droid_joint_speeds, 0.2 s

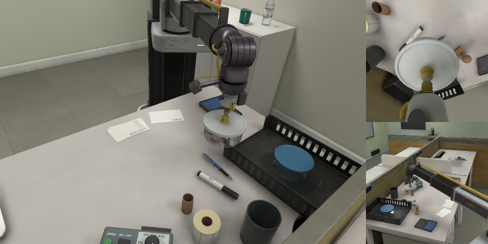R joints -2 96 188 180 0 -96 -101, 894 26 187, 0 0 -100, -97 -23 0, 0. Torso joints 541. Camera 1437 -188 599, -79 15 -60, 14 99 6

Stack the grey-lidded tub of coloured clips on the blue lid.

[-0.28, 0.00, 0.015, 0.016, 0.00, 0.00, 0.28, 1.00, 0.000]
